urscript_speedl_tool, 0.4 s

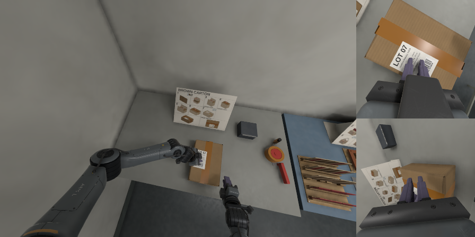R 265 789 18, 16 71 69, -17 71 -69, 14. L 137 854 144, 50 86 4, 8 0 -100, 18. Base. Head 0 63. Camera 977, 0 89 45, 100 0 0

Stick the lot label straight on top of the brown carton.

speedl(in_tool([0.001, -0.001, 0.001, -0.01, -0.01, 0.00]), a=5) # right
rq_move(216) # right
speedl(in_tool([0.005, 0.026, -0.026, 0.00, 0.00, 0.00]), a=5) # left
rq_move(207) # left
set_base([0.000, 0.000, 0.000])
set_head([0.00, 0.00])
